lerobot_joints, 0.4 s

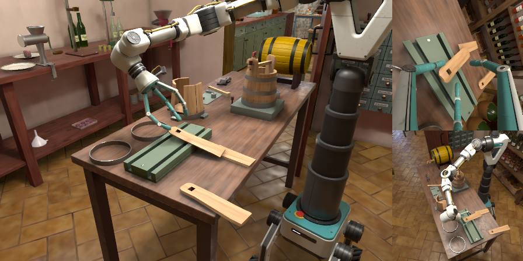R joints 51 58 -52 63 112 -98 -46, 498 -412 111, -21 66 -72, 74 59 33, 72, tips 0 -42 199, 37 21 199, -37 21 199. Torso joints 454. Base. Camera 1121 230 517, -67 -59 -45, -66 75 0
{"j1.pos": 51.0, "j2.pos": 58.1, "j3.pos": -52.1, "j4.pos": 63.4, "j5.pos": 112.4, "j6.pos": -97.8, "j7.pos": -45.6, "grip.pos": 41, "thumb_x.pos": 0.0, "thumb_y.pos": -42.5, "thumb_z.pos": 199.5, "index_x.pos": 36.7, "index_y.pos": 21.2, "index_z.pos": 199.4, "middle_x.pos": -37.3, "middle_y.pos": 21.4, "middle_z.pos": 199.0, "t1.pos": 453.9, "forward.pos": 0.0, "left.pos": 0.0, "turn_left.pos": 0.0}

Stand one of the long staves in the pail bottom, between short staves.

{"j1.pos": 50.1, "j2.pos": 56.4, "j3.pos": -52.2, "j4.pos": 60.5, "j5.pos": 111.3, "j6.pos": -97.0, "j7.pos": -48.0, "grip.pos": 42, "thumb_x.pos": 0.0, "thumb_y.pos": -43.2, "thumb_z.pos": 199.4, "index_x.pos": 36.9, "index_y.pos": 21.4, "index_z.pos": 199.4, "middle_x.pos": -37.4, "middle_y.pos": 21.4, "middle_z.pos": 198.9, "t1.pos": 453.9, "forward.pos": -0.2, "left.pos": -0.2, "turn_left.pos": 0.0}
